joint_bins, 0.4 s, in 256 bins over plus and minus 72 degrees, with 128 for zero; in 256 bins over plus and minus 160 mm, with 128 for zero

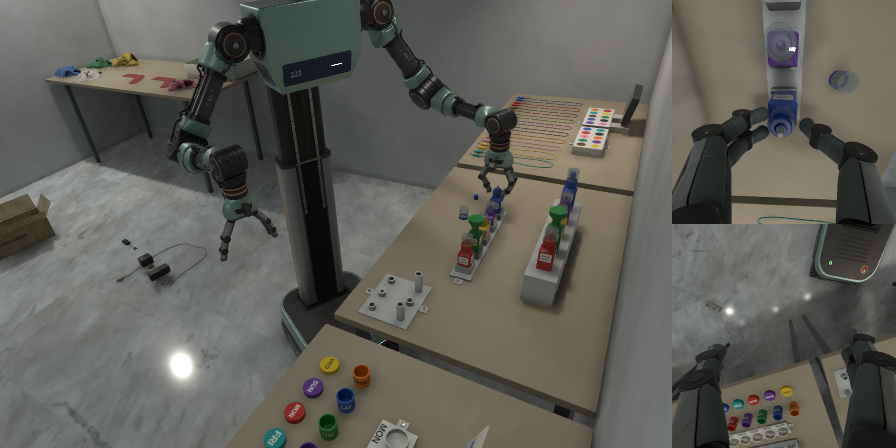R joints 0 38 109 39 -105 -90, 410 -386 222, 0 0 -100, -21 98 0, 126, tips 0 -75 146, 12 74 147, -12 74 147. L joints 7 30 81 29 -87 22, 456 446 113, 3 3 -100, -89 -45 -4, 33, tips 0 26 145, 12 -24 146, -12 -25 146. Torso joints 901. Base. Camera 1404 -583 897, -76 35 -55, 47 88 -9

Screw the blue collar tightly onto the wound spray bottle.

128 128 128 128 128 128 255 128 128 128 128 128 128 128 128 128 131 125 125 123 124 211 67 128 128 128 128 128 128 128 128 128 128 128 128 128
